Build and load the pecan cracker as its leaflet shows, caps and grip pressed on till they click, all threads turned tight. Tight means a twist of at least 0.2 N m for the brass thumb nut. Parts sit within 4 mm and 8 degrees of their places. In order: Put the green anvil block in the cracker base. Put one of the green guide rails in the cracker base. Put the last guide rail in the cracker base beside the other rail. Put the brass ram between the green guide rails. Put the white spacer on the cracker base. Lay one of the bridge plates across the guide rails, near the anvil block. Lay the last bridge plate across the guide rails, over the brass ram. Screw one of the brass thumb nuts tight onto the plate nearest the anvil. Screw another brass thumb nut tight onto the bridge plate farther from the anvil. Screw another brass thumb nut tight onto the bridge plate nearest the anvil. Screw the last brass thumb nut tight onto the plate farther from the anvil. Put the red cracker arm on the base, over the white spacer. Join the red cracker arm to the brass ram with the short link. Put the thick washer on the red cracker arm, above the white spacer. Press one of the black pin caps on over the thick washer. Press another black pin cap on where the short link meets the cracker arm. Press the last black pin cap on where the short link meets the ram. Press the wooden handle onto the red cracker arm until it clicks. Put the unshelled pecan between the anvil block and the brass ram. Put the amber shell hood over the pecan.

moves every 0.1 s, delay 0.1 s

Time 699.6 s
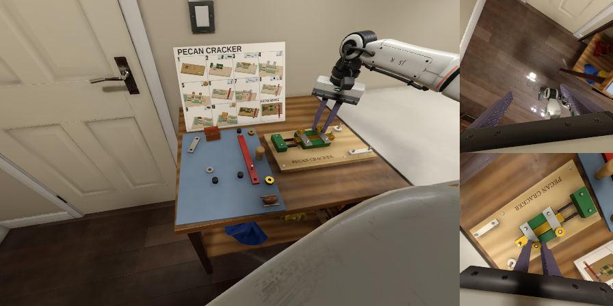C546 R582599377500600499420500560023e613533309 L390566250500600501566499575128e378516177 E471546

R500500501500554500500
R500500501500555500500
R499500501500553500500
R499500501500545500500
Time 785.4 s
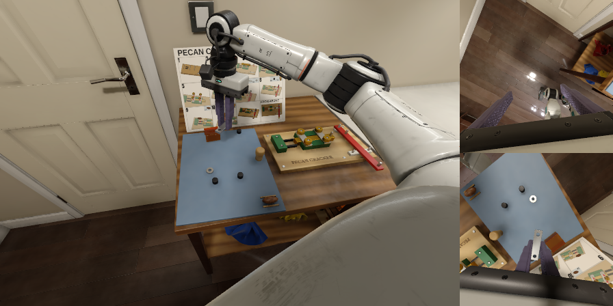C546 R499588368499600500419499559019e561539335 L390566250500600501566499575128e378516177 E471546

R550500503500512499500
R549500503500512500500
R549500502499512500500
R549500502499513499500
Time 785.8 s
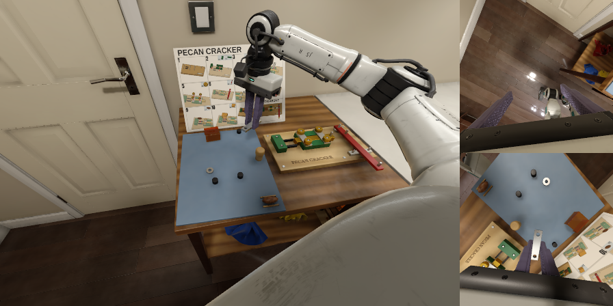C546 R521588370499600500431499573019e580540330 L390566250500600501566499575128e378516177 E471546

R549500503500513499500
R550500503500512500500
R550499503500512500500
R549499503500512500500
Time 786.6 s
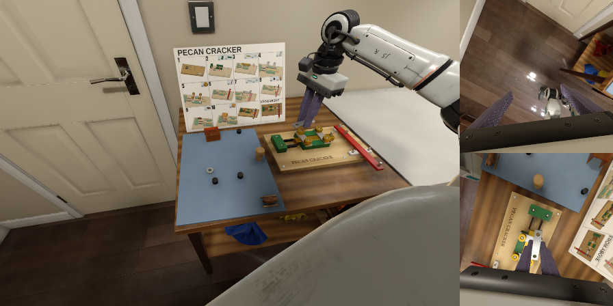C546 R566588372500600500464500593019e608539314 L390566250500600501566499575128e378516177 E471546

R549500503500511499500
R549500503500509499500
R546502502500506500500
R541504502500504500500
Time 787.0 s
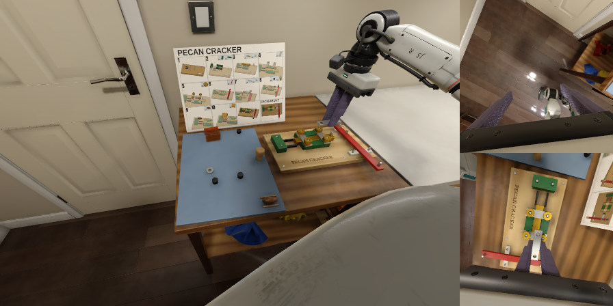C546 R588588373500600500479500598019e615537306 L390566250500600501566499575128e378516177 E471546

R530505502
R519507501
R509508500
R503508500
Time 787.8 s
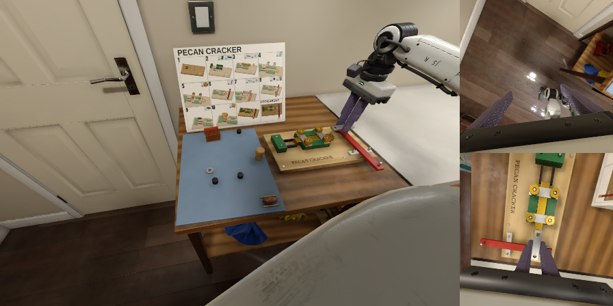C546 R600594374500600500482500598019e619537302 L390566250500600501566500575128e378516177 E471546

hold
R499500500
hold
hold
R500503500
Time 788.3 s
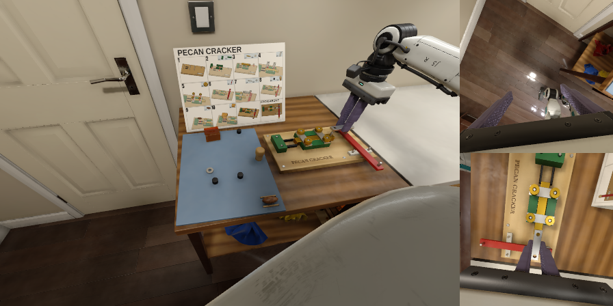C546 R600594374500600500482500598019e619537302 L390566250500600501566500575128e378516177 E471546

R499506500
R499507500
R500506500
R500506500
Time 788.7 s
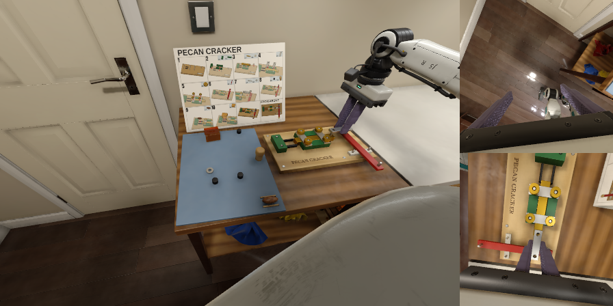C546 R600597374500600500482500598019e619537302 L390566250500600501566500575128e378516177 E471546

R500505500
R500503500
R500501500
hold
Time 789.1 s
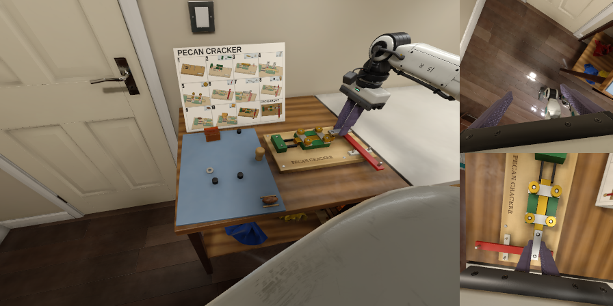C546 R600599374500600500482500598019e619537302 L390566250500600501566500575128e378516177 E471546

hold
R500500500
R500502500
R500504500
R500505500
R500504500
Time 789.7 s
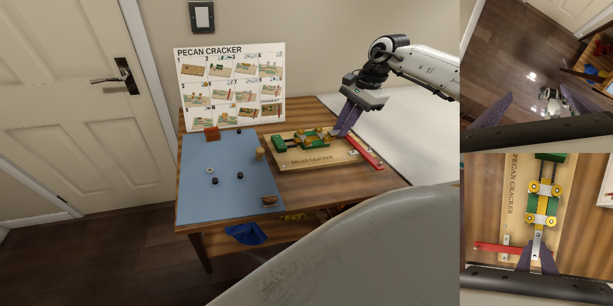C546 R600600374500600500482500598019e619537301 L390566250500600501566500575128e378516177 E471546

R500503500500500500510
R500501500500500500507
hold
hold
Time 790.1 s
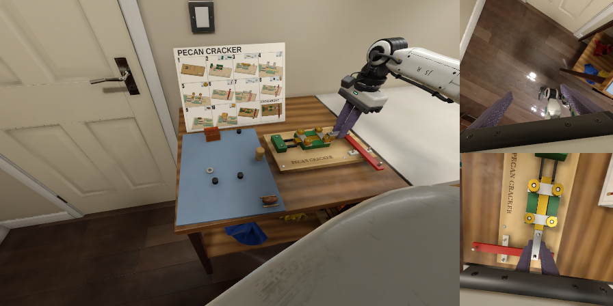C546 R600601374500600500482500598019e619537301 L390566250500600501566500575128e378516177 E471546

hold
R500496500
R499490499
R494483498500499500500
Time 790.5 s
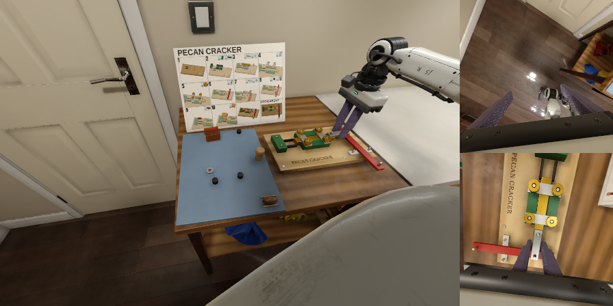C546 R600601374500600500482500598026e619537301 L390566250500600501566500575128e378516177 E471546

R487479496500498500506
R474483492500496500500
R462490488500494500500
R456495486499493500500
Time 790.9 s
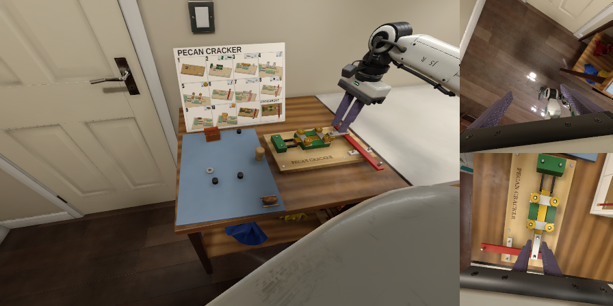C546 R593593372500600501478499598026e619536302 L390566250500600501566500575128e378516177 E471546

R454498485499492500500
R454500485500492500500
R454500485500492500500
R453500485499492501500
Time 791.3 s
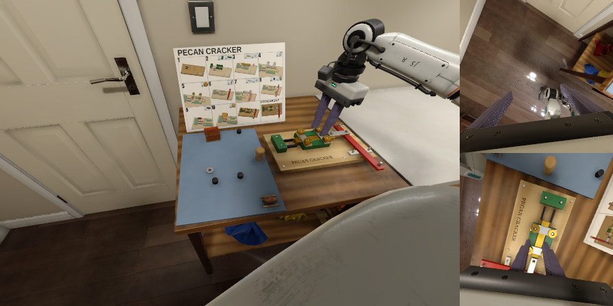C546 R573591366501600501467500594032e616538305 L390566250500600501566500575128e378516177 E471546

R453500485499492501500e485503517
R454500485500492500500e483501518
R454500485500492500500
R453500485499492501500
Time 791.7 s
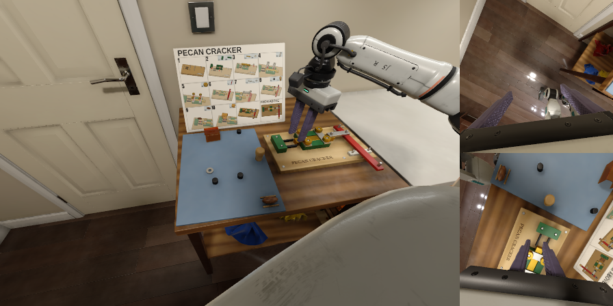C546 R552592359501600501455500590032e609539313 L390566250500600501566500575128e378516177 E471546

R453500485499492501500
R454500486500493500500
R454500486500492500500
R453500485500492501500
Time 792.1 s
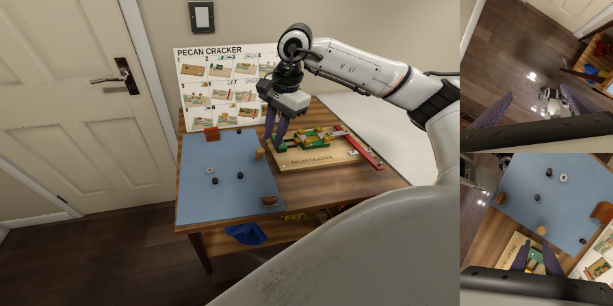C546 R531591352501600500445500584032e597542322 L390566250500600501566500575128e378516177 E471546

R453500485500492501500
R454501485500492500500e462498516
R454501485500492500500e462491514
R453501485500493501500e463493511
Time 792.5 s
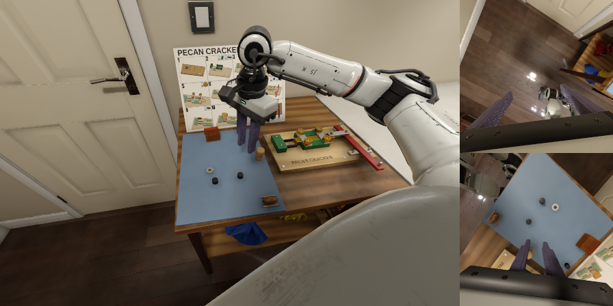C546 R510592346501600500435500576032e581543330 L390566250500600501566500575128e378516177 E471546

R455504486500494501500
R460509487500496501500
R467512489
R479513494500499501500
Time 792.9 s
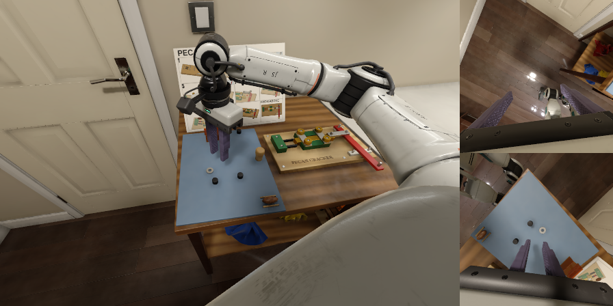C546 R491594339501600500428500570032e564542334 L390566250500600501566500575128e378516177 E471546

R489513497
R496510498
R500507500500500500500
hold
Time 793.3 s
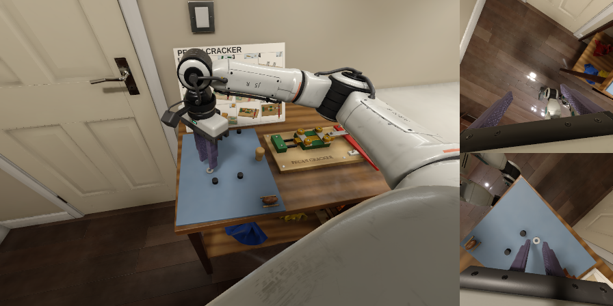C546 R484599337500600500428500569032e558544334 L390566250500600501566500575128e378516177 E471546

hold
hold
R500504500
R500509500
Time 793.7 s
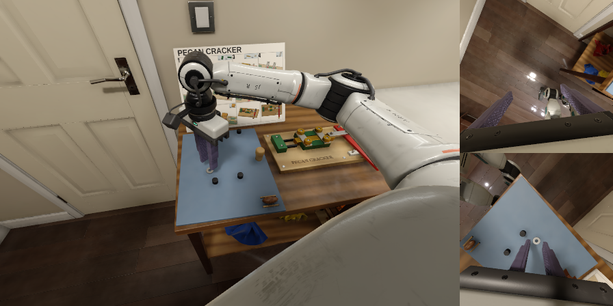C546 R484600338500600500428500569032e558544334 L390566250500600501566500575128e378516177 E471546

R500515500
R500518500
R500516500
R500511500
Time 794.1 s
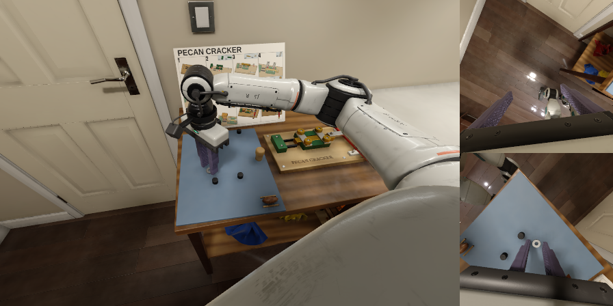C546 R484607337500600500428500569032e559547334 L390566250500600501566500575128e378516177 E471546

hold
hold
R500500500500500500477
hold
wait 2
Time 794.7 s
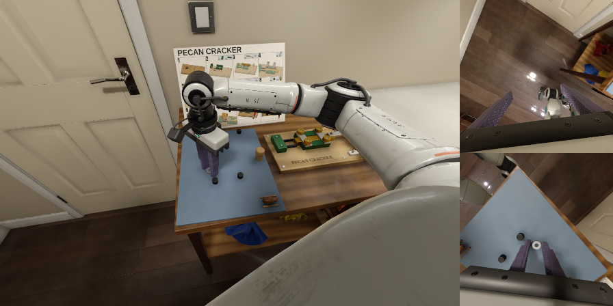C546 R485609338500600500428500569032e559548334 L390566250500600501566500575128e378516177 E471546

hold
hold
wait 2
R499494500
R500487501
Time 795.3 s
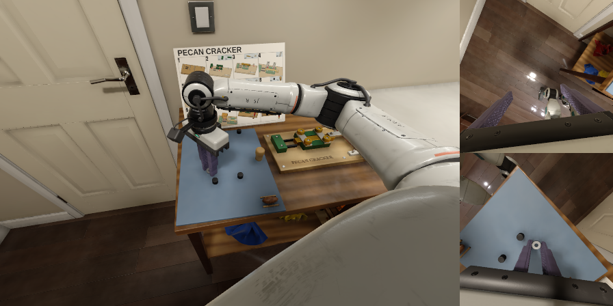C546 R485609337500600500428500569023e559549334 L390566250500600501566500575128e378516177 E471546

R503477502
R508470503
R520467507500499500500
R532469512
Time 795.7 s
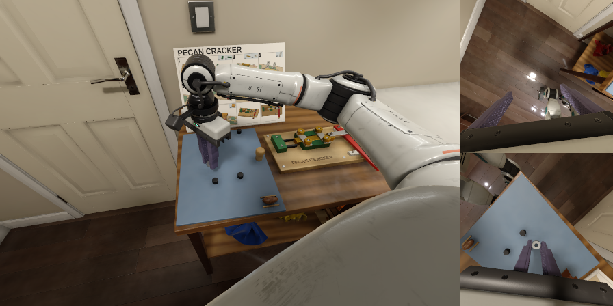C546 R486599338500600500428500569023e560544334 L390566250500600501566500575128e378516177 E471546

R541478516
R546489518
R548496519
R549499519
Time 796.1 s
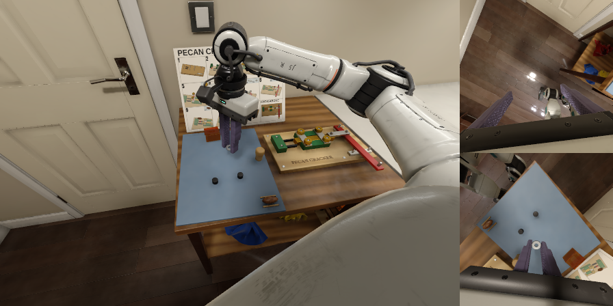C546 R503589345499600500427499568023e575540332 L390566250500600501566499575128e378516177 E471546

R549500520
R549500520500499499500
R549500519
R548500519
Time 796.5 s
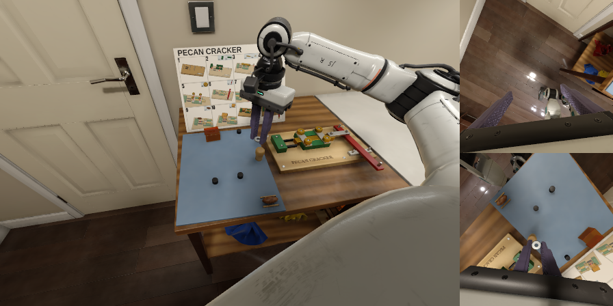C546 R525589354500600500426500568023e592540325 L390566250500600501566499575128e378516177 E471546

R548500519
R549500519
R549500520500499500500
R548500520
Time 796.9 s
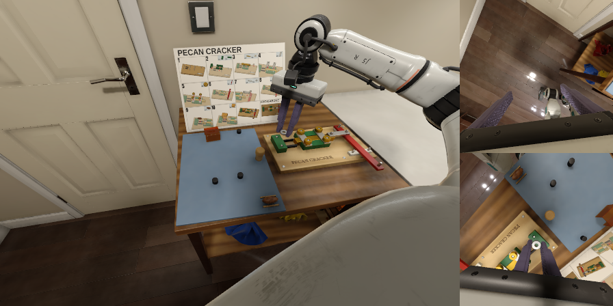C546 R547589362500600500426500568023e605539317 L390566250500600501566499575128e378516177 E471546

R548500519
R549500519
R549500520
R548500520
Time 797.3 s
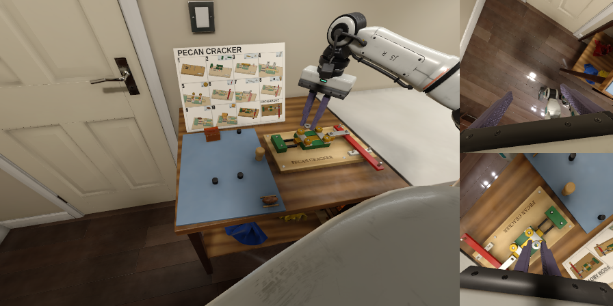C546 R569589371499600499426500567023e611538311 L390566250500600501566499575128e378516177 E471546

R548500519501499499500
R548501519
R546502519e500497502
R541504517e497497504
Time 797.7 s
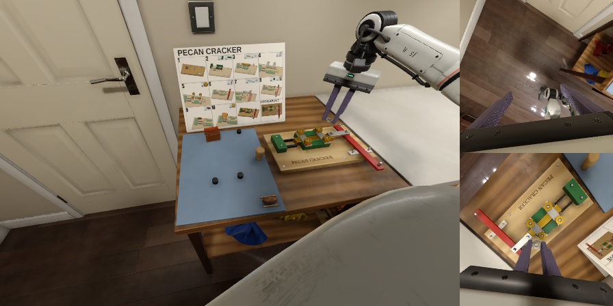C546 R591589379499600500425500566023e613538309 L390566250500600501566499575128e378516177 E471546

R530506513e496500504
R519508509e497501503
R509508505
R502508501
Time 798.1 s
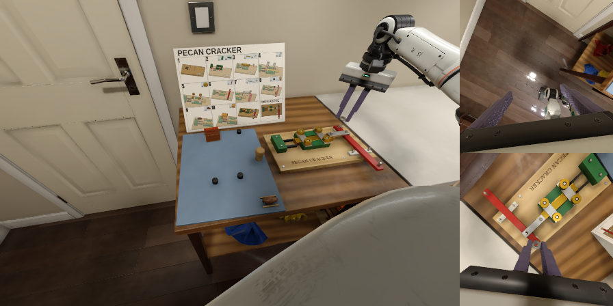C546 R605592385500600500425500566023e611537311 L390567250500600501566500575128e378516177 E471546

R500507500
R500505500
R499503500
R499502500
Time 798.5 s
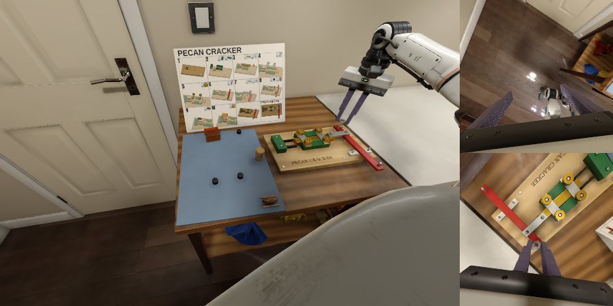C546 R602594383500600500425500566023e608537309 L387566246500600501565500576128e375516174 E471546

hold
hold
hold
R500502500
R501505500
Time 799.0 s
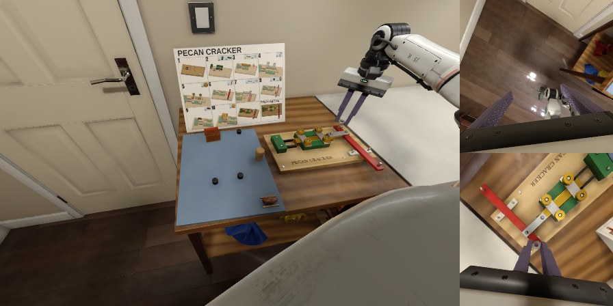C546 R602595383500600500425500566023e608537309 L387566246500600501565500576128e375516174 E471546

R501507500
R500507500
R500507500
R500507500
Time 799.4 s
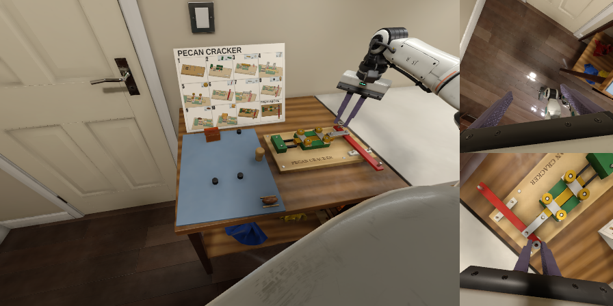C546 R602598383500600500425500566023e608538308 L387566246500600501565500576128e375516174 E471546

R500507500
R500506500
R500504500
R500501500
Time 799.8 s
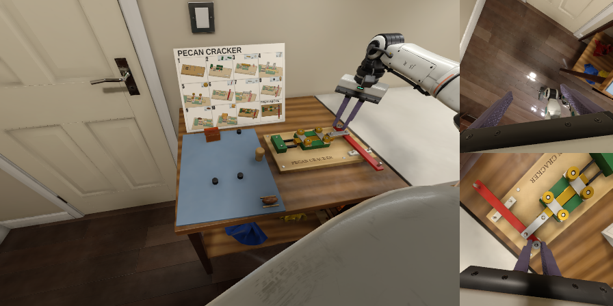C546 R602601383500600500425500566023e608538308 L387566246500600501565500576128e375516174 E471546

hold
hold
R500500500500500500510
R500500500500500500505
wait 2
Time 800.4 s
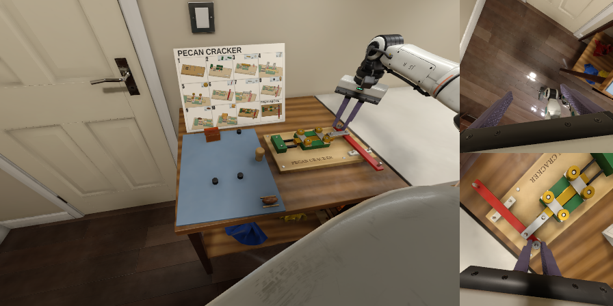C546 R602601383500600500425500566028e608538308 L387566246500600501565500576128e375516174 E471546

hold
hold
R500497500
R500492500
R495486500
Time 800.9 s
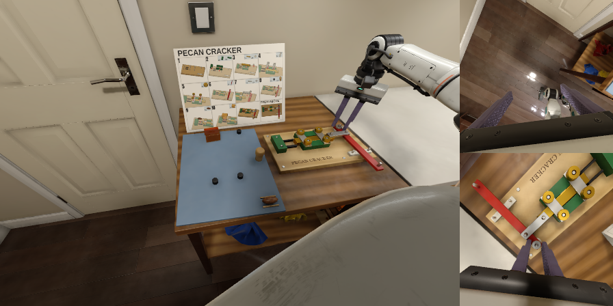C546 R602601383500600500425500566028e608538308 L387566246500600501565500576128e375516174 E471546

R488480500
R476480500
R461487500
R452494501
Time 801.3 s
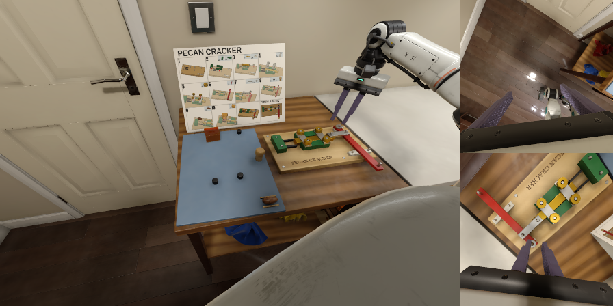C546 R596593383500600500425500566028e607537309 L387566246500600501565500576128e375516174 E471546

R449498501
R448499500
R448500500
R448500500e480499516
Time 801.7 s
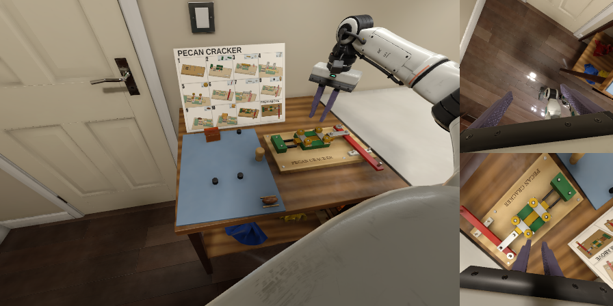C546 R574591383501600500425500566028e601538315 L387566246500600501565500576128e375516174 E471546

R448500500
R448500500
R448500501
R448500501
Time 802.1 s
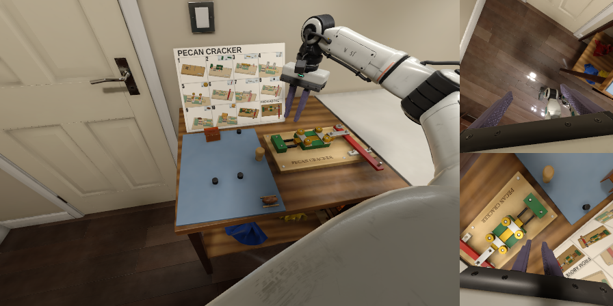C546 R554592386501600500425500566028e594539324 L390566250500600501566500575128e378516177 E471546

R448500500
R448501500
R448502501
R451505501
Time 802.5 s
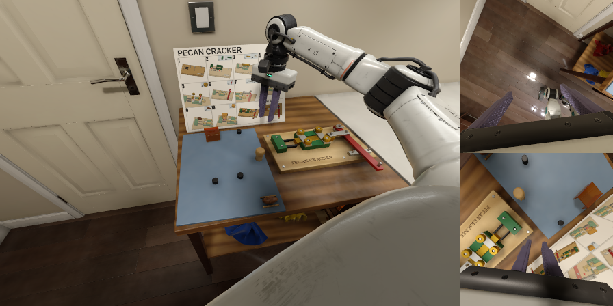C546 R531592386500600500425500566028e579539331 L390566250500600501566500575128e378516177 E471546

R456510500
R468513500
R482515500
R492513500
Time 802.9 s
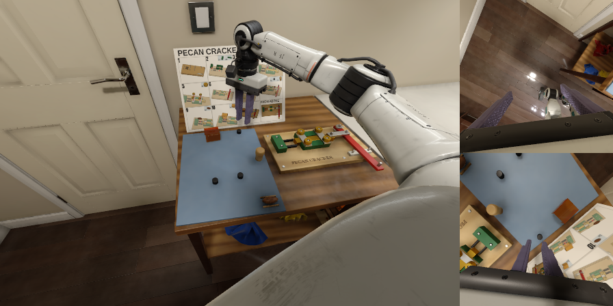C546 R512596386501600500425501566028e564541334 L390567250500600501566500575128e378516177 E471546

R497509501
R500504501
R500502500
hold
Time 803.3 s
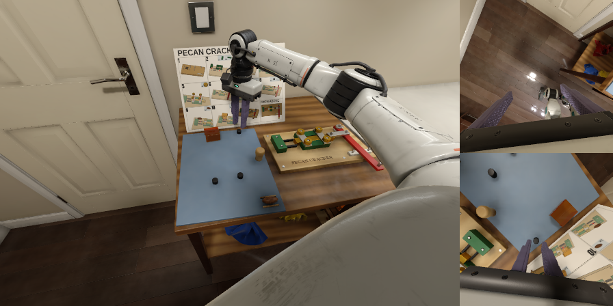C546 R510600386500600500425500566028e563542334 L390566250500600501566500575128e378516177 E471546

hold
hold
R500503499
R500508499
R500514499
